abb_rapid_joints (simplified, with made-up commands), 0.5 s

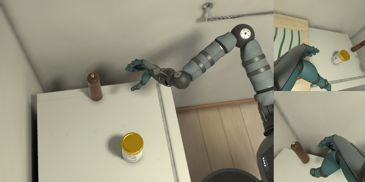R joints -25 114 18 113 48 -67 155, 510 -423 191, 72 3 -69, 4 -100 0, 72, tips 15 3 124, 21 90 126, 4 90 125, -12 91 122, -27 92 108. L joints 61 40 -26 115 76 -88 86, 451 57 247, -9 -80 -60, -96 -9 27, 96, tips 15 12 123, 21 -106 124, 4 -106 125, -13 -107 122, -28 -104 102. Torso joints 693. Camera 601 218 1350, -8 -45 -89, -99 15 1
T_ROB_R: MoveAbsJ [-24.9,114.4,18.1,112.8,47.5,-67.2,155.0], v10, fine, tool0;
T_ROB_R: g_MoveTo 71.8;
T_ROB_R: Set_thumb [14.6,3.5,124.2];
T_ROB_R: Set_index [21.0,90.3,125.7];
T_ROB_R: Set_middle [4.0,90.3,125.3];
T_ROB_R: Set_ring [-12.5,90.7,121.7];
T_ROB_R: Set_little [-27.3,92.4,107.8];
T_ROB_L: MoveAbsJ [60.6,39.8,-26.4,114.9,75.6,-87.7,85.9], v10, fine, tool0;
T_ROB_L: g_MoveTo 96.0;
T_ROB_L: Set_thumb [15.0,12.0,123.1];
T_ROB_L: Set_index [21.1,-105.6,124.2];
T_ROB_L: Set_middle [4.0,-106.2,125.3];
T_ROB_L: Set_ring [-12.6,-106.9,121.5];
T_ROB_L: Set_little [-28.2,-104.4,102.2];
Set_torso [692.9];

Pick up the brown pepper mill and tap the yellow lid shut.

T_ROB_R: MoveAbsJ [-36.6,120.7,22.7,99.0,49.6,-57.7,155.1], v150, fine, tool0;
T_ROB_R: g_MoveTo 71.7;
T_ROB_R: Set_thumb [14.7,3.3,125.0];
T_ROB_R: Set_index [21.0,90.5,125.6];
T_ROB_R: Set_middle [4.1,90.5,125.3];
T_ROB_R: Set_ring [-12.5,90.5,121.7];
T_ROB_R: Set_little [-27.2,92.4,107.9];
T_ROB_L: MoveAbsJ [60.6,39.7,-26.5,114.8,75.5,-87.7,85.9], v10, fine, tool0;
